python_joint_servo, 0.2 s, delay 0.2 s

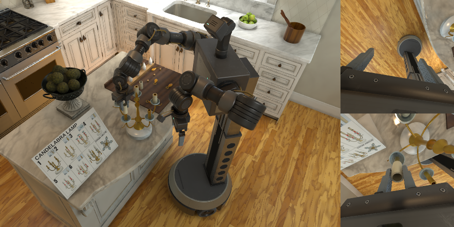R joints 117 -13 -122 64 -66 40 43, 574 31 318, 0 0 -100, -82 -57 0, 26. L joints 159 50 -131 131 -78 41 159, 360 361 441, 0 0 -100, 0 -100 0, 110. Torso joints 918. Base. Camera 582 1066 1341, -17 -67 -73, -98 21 4
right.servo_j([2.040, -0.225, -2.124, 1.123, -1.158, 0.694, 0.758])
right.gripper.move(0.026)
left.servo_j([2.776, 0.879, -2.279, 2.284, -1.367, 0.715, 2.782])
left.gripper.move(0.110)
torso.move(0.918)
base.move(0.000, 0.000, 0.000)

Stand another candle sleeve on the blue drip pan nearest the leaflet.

right.servo_j([1.971, -0.216, -2.124, 1.142, -1.131, 0.617, 0.780])
right.gripper.move(0.020)
